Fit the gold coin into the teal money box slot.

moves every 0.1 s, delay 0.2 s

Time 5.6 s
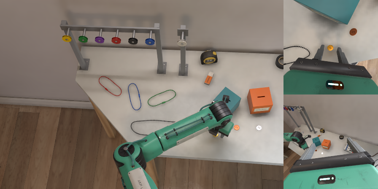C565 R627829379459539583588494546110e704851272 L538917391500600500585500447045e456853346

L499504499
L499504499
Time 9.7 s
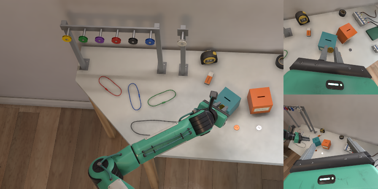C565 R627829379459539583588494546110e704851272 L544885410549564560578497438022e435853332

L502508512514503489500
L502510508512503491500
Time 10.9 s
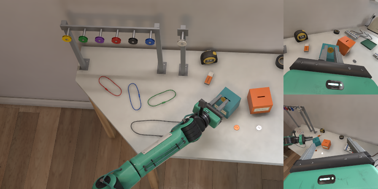C565 R627829379459539583588494546110e704851272 L546891419566529570573499432022e438868322

L505502506510500491500
L504503505511500491500
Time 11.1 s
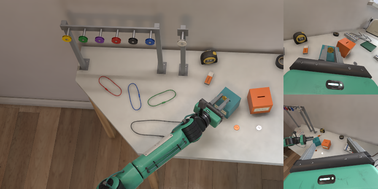C565 R627829379459539583588494546110e704851272 L548891420567521571573499431022e441873319

L503503503510499491500
L501503502507499493500
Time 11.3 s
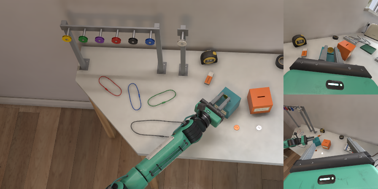C565 R627829379459539583588494546110e704851272 L549892422569511572572500431022e446880315

L500503500504500495500
L499501500502500497500
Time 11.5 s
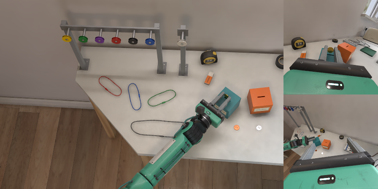C565 R627829379459539583588494546110e704851272 L550893422568503573573500432022e451885312

L500501499
hold
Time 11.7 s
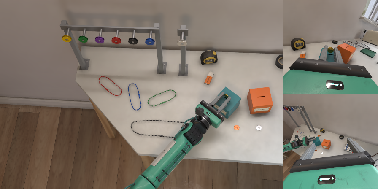C565 R627829379459539583588494546110e704851272 L550894422569500573573499431022e452886311

L499499499
hold
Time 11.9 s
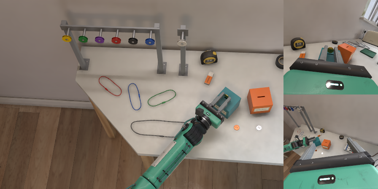C565 R627829379459539583588494546110e704851272 L550894422568500573573499432022e453886310

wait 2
L500499498
L501500497
L501501497
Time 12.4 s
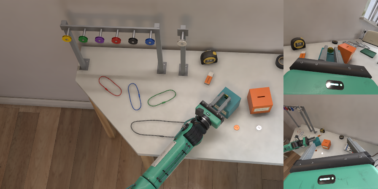C565 R627829379459539583588494546110e704851272 L550894422569500573573499431022e453886310

L501501497
L501501498
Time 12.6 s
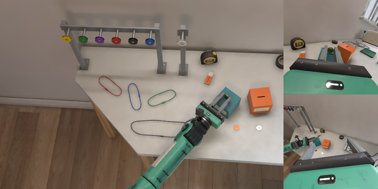C565 R627829379459539583588494546110e704851272 L550894422569500573573499431022e453887310

L500501499
L499501499
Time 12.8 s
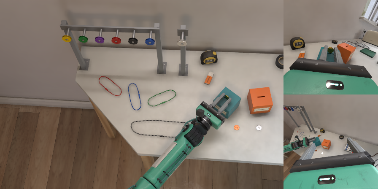C565 R627829379459539583588494546110e704851272 L550895421569500573573499431022e453887310

L499501499
L500501499
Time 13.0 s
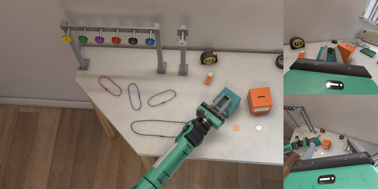C565 R627829379459539583588494546110e704851272 L550895421568500573573499432022e453887309

L500501499
L499501499
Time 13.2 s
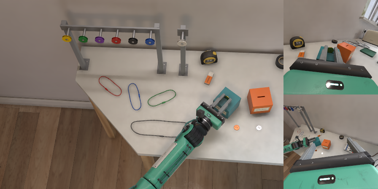C565 R627829379459539583588494546110e704851272 L550895421568500573573499432022e454887309

L499501499
hold
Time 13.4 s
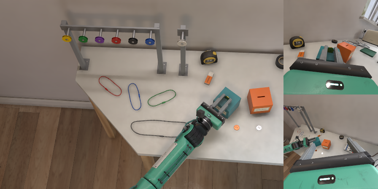C565 R627829379459539583588494546110e704851272 L551896421569500573573499432022e454888309

hold
hold
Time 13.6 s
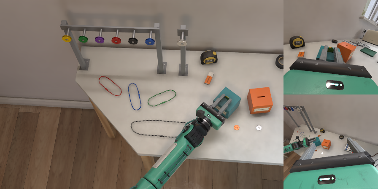C565 R627829379459539583588494546110e704851272 L551896421569500573573499431022e454888309

L499499499500500500515
L499499499500500500512
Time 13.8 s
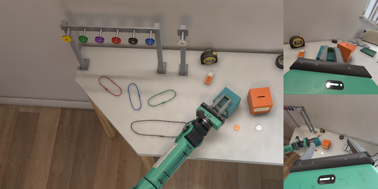C565 R627829379459539583588494546110e704851272 L551896421569500573573499431022e454888309

hold
hold
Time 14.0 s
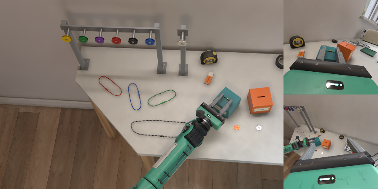C565 R627829379459539583588494546110e704851272 L550896421568500573573499432035e454888309

L499496498
L497490497
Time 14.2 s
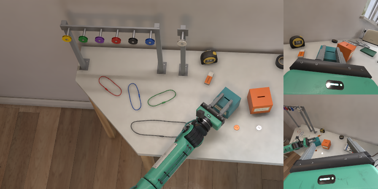C565 R627829379459539583588494546110e704851272 L550896421569500573573499431034e454888309

L493484494498500503526
L489479489494500506500
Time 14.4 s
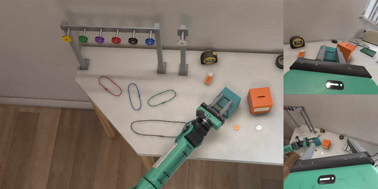C565 R627829379459539583588494546110e704851272 L550895421569500573573499432034e453887309

L484478483491500508540
L479481478490500510533e457463510
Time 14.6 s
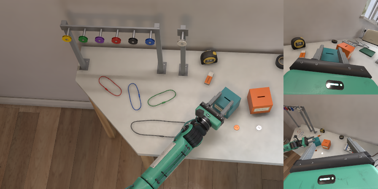C565 R627829379459539583588494546110e704851272 L548890419568506573573499432060e447883311

L479485478492501509529
L482489480494501507500
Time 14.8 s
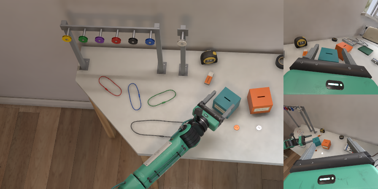C565 R627829379459539583588494546110e704851272 L544886414567516572573499432093e437875312

L487493486495500504500
L494497493
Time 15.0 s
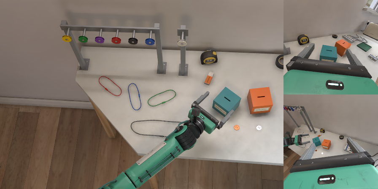C565 R627829379459539583588494546110e704851272 L540884410566523571573500432110e430869313

hold
hold
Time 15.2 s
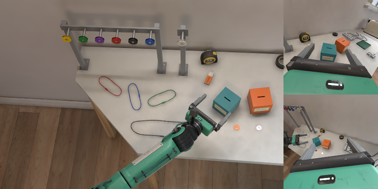C565 R627829379459539583588494546110e704851272 L538883408566526571573499432110e428867313

hold
hold
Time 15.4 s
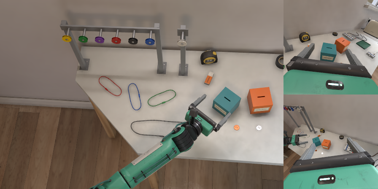C565 R627829379459539583588494546110e704851272 L538883408566526570573499432110e428867313

hold
hold
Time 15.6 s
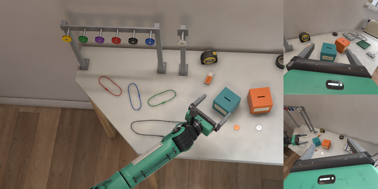C565 R627829379459539583588494546110e704851272 L538883408566526570573499432110e428867313

hold
hold
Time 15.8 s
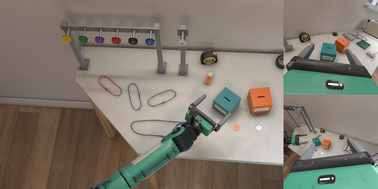C565 R627829379459539583588494546110e704851272 L538883408566526570573499432110e428867313

hold
hold
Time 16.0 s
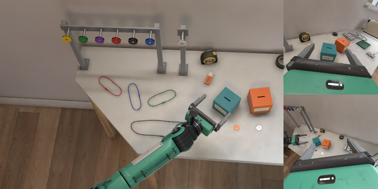C565 R627829379459539583588494546110e704851272 L538883408566526570573499432110e428867313

hold
hold
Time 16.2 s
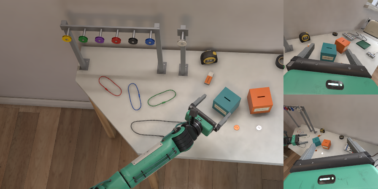C565 R627829379459539583588494546110e704851272 L538883408566526570573499432110e428867313

done
